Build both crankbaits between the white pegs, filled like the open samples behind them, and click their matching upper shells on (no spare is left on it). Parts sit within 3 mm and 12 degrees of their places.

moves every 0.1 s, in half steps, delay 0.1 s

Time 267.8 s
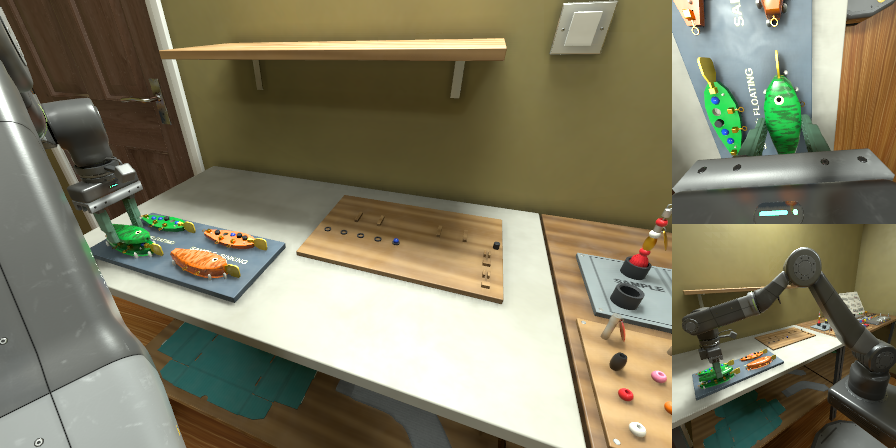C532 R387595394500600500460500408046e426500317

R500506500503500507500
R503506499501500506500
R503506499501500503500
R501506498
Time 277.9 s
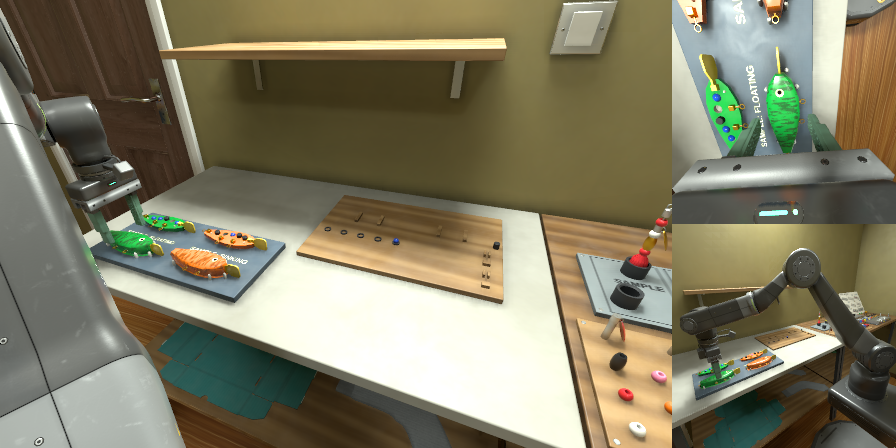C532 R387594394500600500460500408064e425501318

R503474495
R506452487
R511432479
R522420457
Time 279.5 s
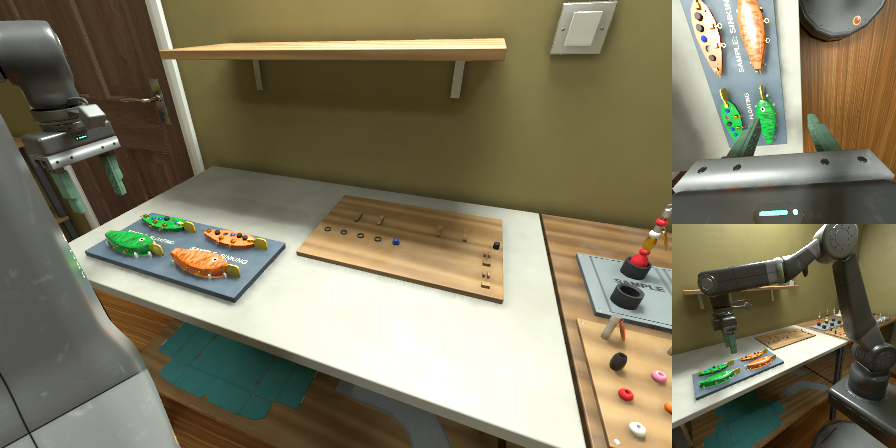C532 R396567376500600500460500408064e439483298

hold
hold
hold
hold
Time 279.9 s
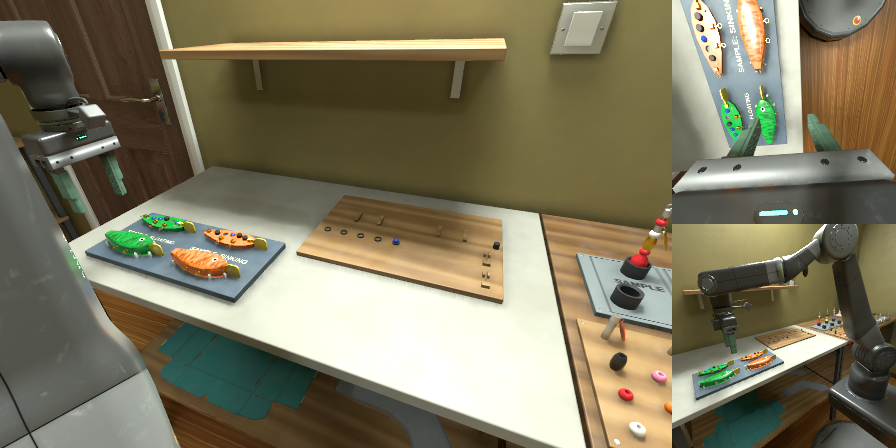C532 R396567376500600500460500408064e439483298

done
